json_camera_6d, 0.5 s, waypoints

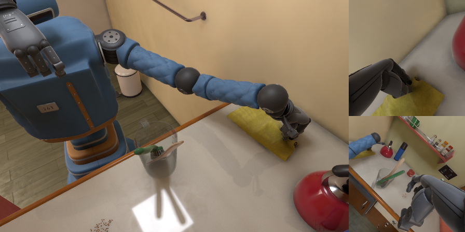R -280 -98 497, 5 67 74, 68 52 -52, 28, tips 17 16 108, 27 77 109, 6 44 75, -13 40 66. L 365 63 702, 8 66 74, -93 31 -18, 0, tips 17 -38 124, 24 -54 125, 6 -54 125, -13 -48 121. Camera 602, -5 -67 -74
{"right": {"position": [-0.280, -0.098, 0.497], "rotation": [0.736, -0.523, 0.431, 0.676, 0.521, -0.521], "gripper": 0.028, "thumb": [0.017, 0.016, 0.108], "index": [0.027, 0.077, 0.109], "middle": [0.006, 0.044, 0.075], "ring": [-0.013, 0.040, 0.066]}, "left": {"position": [0.365, 0.063, 0.702], "rotation": [0.347, 0.682, -0.644, -0.934, 0.310, -0.176], "gripper": 0.000, "thumb": [0.017, -0.038, 0.124], "index": [0.024, -0.054, 0.125], "middle": [0.006, -0.054, 0.125], "ring": [-0.013, -0.048, 0.121]}}

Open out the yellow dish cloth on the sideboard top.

{"right": {"position": [-0.280, -0.098, 0.497], "rotation": [0.736, -0.523, 0.431, 0.676, 0.521, -0.521], "gripper": 0.028, "thumb": [0.017, 0.016, 0.108], "index": [0.027, 0.077, 0.109], "middle": [0.006, 0.044, 0.074], "ring": [-0.013, 0.041, 0.066]}, "left": {"position": [0.367, 0.067, 0.707], "rotation": [0.347, 0.683, -0.643, -0.935, 0.309, -0.176], "gripper": 0.000, "thumb": [0.018, -0.052, 0.119], "index": [0.023, -0.046, 0.122], "middle": [0.006, -0.050, 0.123], "ring": [-0.012, -0.048, 0.120]}}
